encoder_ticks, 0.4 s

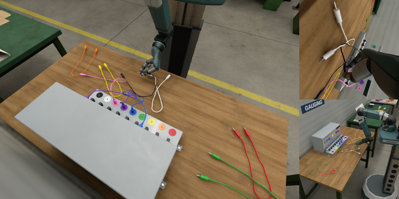R joints 10 77 133 -91 -75, 433 -94 889, 51 -68 -53, 75 65 -12, 1, tips 16 35 124, 16 57 125, 7 44 65. Torso joints 829. Camera 929 135 1447, -51 -20 -83, -35 94 -1
2160,2925,3563,1016,1192,1,16,35,124,16,57,125,7,44,65,829

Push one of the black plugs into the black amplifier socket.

2155,2691,3646,1233,1049,0,17,48,119,18,45,121,7,45,63,829
